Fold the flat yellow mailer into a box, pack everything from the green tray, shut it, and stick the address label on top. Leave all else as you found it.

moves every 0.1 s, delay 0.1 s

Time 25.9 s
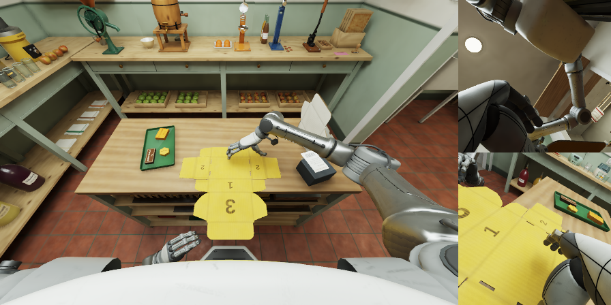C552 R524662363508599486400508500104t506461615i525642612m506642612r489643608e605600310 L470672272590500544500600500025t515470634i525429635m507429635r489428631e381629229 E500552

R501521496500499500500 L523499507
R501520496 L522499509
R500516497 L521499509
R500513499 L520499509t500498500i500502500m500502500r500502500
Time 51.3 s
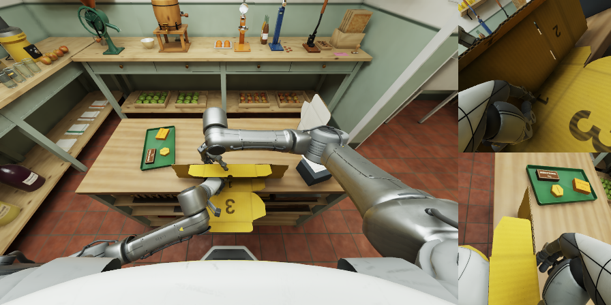C552 R487641338537589472430546554083t510499633i525599635m507599635r489599631e574593327 L489672322505600508458509410000t527414602i531381631m506456571r489460563e401640253 E500552

Rt501505501
Rt501506501
Rt501507501 L499506497
R503503501t501508501 L499497487
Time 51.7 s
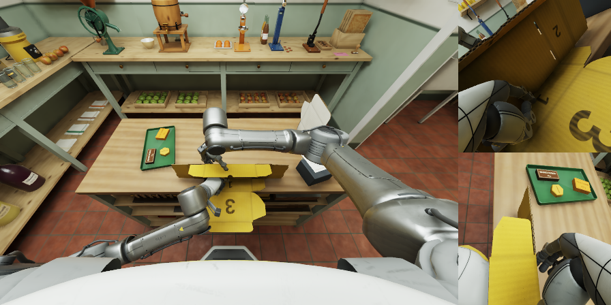C552 R487641338537589472430546554083t510500634i525599635m507599635r489599631e575593327 L489672322505600508458509410000t527414602i531381631m506456571r489460563e401640253 E500552

R502504501t501508501 L496487477498501504500i498508502
Rt501508501 L479483478508509509500i499508502
Rt501508501 L459485484518517514500i501499499e448472489
L447488488523521517500i502494498e434458484
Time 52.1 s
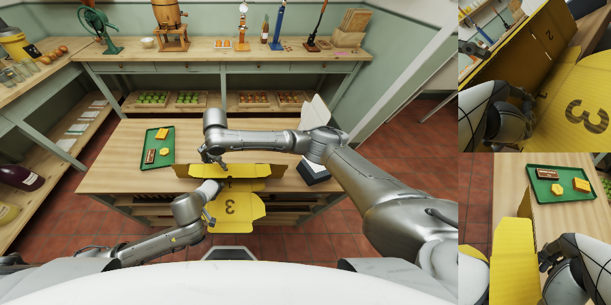C552 R487641338536589472430546554081t511501634i525599635m507599635r489599631e574593326 L485668315500599512454510412000t527414602i529388633m506456571r489460563e396639248 E500552

R501502500t501508500 L445489490525522517500i501494498e435450477
L446488491525522516500e440445472
L450485493525522516500i500498500e447442473
L459473500524522516500e456442484
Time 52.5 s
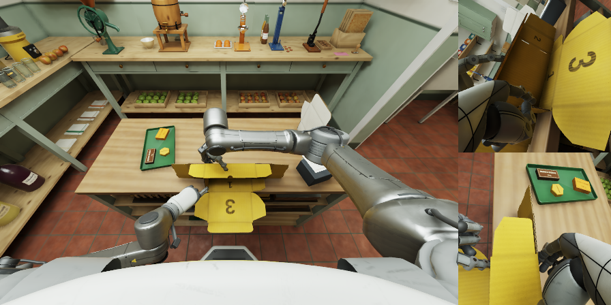C552 R488641338537589472430546554080t511502634i525599635m507599635r489599631e575593326 L459661313486584552423524441000t527414602i531382631m506456571r489460563e371619239 E500552

Rt501509501 L467462507523521516500e465444493
L471456511523520515500e470445496
L473455512524520515500e474445495
L476457513523519514500e480449495
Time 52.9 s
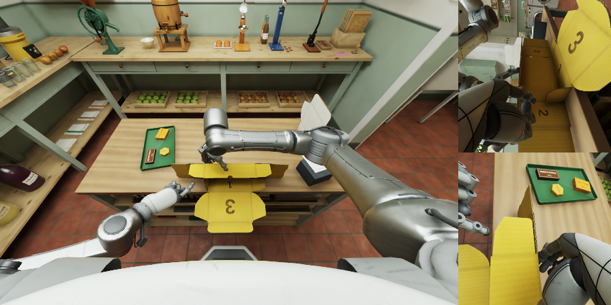C552 R488641338536589472430546554080t511502634i525599635m507599635r489599631e575593326 L446644317490559580405520474000t527414602i531381631m506456571r489460563e355596234 E500552

L483462516520517513500e487460500
Rt501509501 L505478525512511509500
L525495532
L523510522
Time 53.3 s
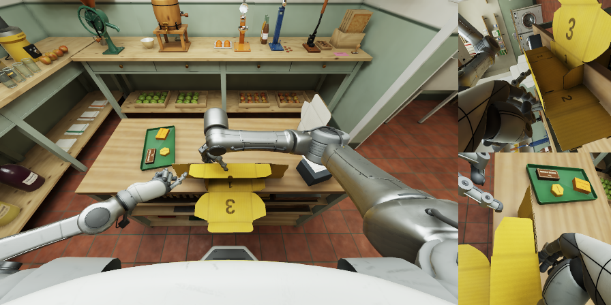C552 R488641338537589472430546554079t511503634i525599635m507599635r489599631e575593326 L442631325500538592400508496000t527414602i531381631m506456571r489460563e350582235 E500552

L510519507501500500500
Rt501509500 L505523496504500500500
L508523494507500500500e516533483
L514523495509500500500e517531491
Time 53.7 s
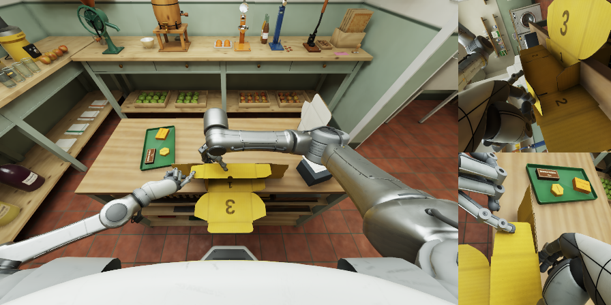C552 R488641338536589472430546554078t511504634i525599635m507599635r489599631e575593326 L448639330500534594400508497000t527414602i530382632m506456571r489460563e355596237 E500552

L519520496511500500500i502499499e516528499
L524513496512501501500
Rt501507500 L526506497512501501500
R501501500 L526499497510501500500i502496498
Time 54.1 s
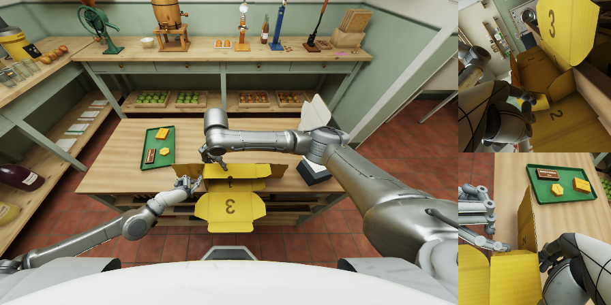C552 R488641338536589472430546554078t511504634i525599635m507599635r489599631e575593326 L456645329500518598400509499000t527414602i531384632m506456571r489460563e362608234 E500552

L525493497509500500500
Rt501507501 L523486498
L517484498502501500500
R501500500t501507501 L504495496
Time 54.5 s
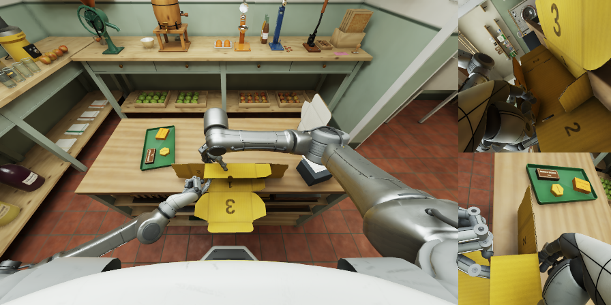C552 R488641338536589472430546554079t511504634i525599635m507599635r489599631e575593326 L466642328500508600400509499000t527414602i533382631m506456571r489460563e370618234 E500552

R501499500 L490510494500500500500i499498500
Rt501506500 L481513491497500500500
L479509487493500500500
L482504481492500500500i499501500
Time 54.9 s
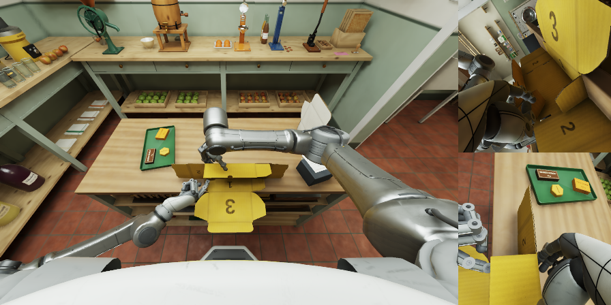C552 R488641338536589472430546554078t511504634i525599635m507599635r489599631e575593326 L461645325501510599400509500000t527414602i532380631m506456571r489460563e367614234 E500552

L484500477493500500500
Rt501506501 L476494478
Rt501505501 L466490481
L460489482
